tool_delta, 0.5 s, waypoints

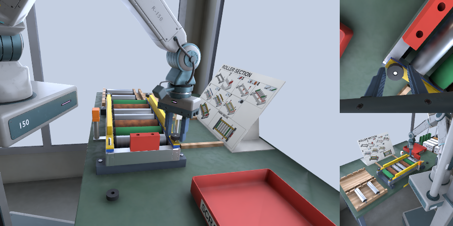R 40 270 556, 1 100 1, -84 0 55, 39. Base. Camera 367, 3 34 94, 100 -9 0

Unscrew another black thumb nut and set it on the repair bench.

R501499500500501636500 B500500500
